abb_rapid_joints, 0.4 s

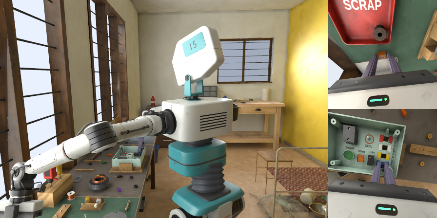R joints 94 -1 -108 59 103 -65 3, 561 66 69, 12 17 -98, 82 -57 0, 13. L joints 79 121 -108 79 79 -70 -73, 9 782 26, -30 22 -93, -59 -80 0, 37. Torso joints 367. Base. Camera -743 705 576, 83 -54 -15, -55 -84 -2
T_ROB_R: MoveAbsJ [94.4,-0.9,-108.1,59.4,102.8,-64.7,3.4], vmax, fine, tool0;
T_ROB_R: g_MoveTo 12.6;
T_ROB_L: MoveAbsJ [78.9,120.9,-107.6,79.0,78.6,-69.7,-72.7], vmax, fine, tool0;
T_ROB_L: g_MoveTo 36.9;
Set_torso [366.7];
Set_base [0.0,0.0,0.0];

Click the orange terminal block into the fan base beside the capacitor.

T_ROB_R: MoveAbsJ [92.9,-1.2,-108.5,58.9,101.8,-63.7,3.4], vmax, fine, tool0;
T_ROB_R: g_MoveTo 0.0;
T_ROB_L: MoveAbsJ [78.9,120.7,-107.9,78.8,78.7,-69.5,-72.8], vmax, fine, tool0;
T_ROB_L: g_MoveTo 0.0;
